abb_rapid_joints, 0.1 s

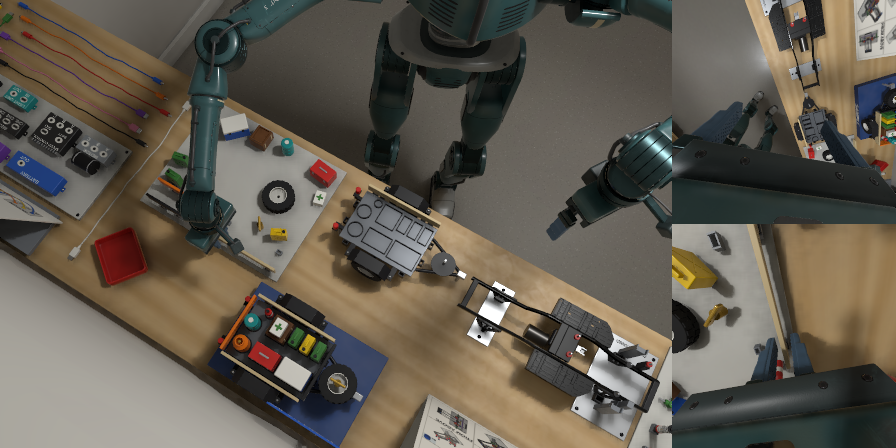R joints 70 53 -91 55 89 -70 -64, 520 -474 895, -1 0 -100, 92 -39 0, 20. L joints 122 31 -105 75 -65 99 -103, 516 187 1269, 0 0 -100, 57 -82 0, 110. Torso joints 503. Base. Camera 880 -163 2172, -32 -4 -95, -13 99 0
T_ROB_R: MoveAbsJ [70.0,53.1,-90.6,55.1,89.5,-69.8,-64.5], vmax, fine, tool0;
T_ROB_R: g_MoveTo 19.9;
T_ROB_L: MoveAbsJ [122.2,31.0,-105.0,75.2,-64.6,99.2,-103.0], vmax, fine, tool0;
T_ROB_L: g_MoveTo 110.0;
Set_torso [502.5];
Set_base [0.0,0.0,0.0];

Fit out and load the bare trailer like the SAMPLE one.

T_ROB_R: g_MoveTo 0.0;
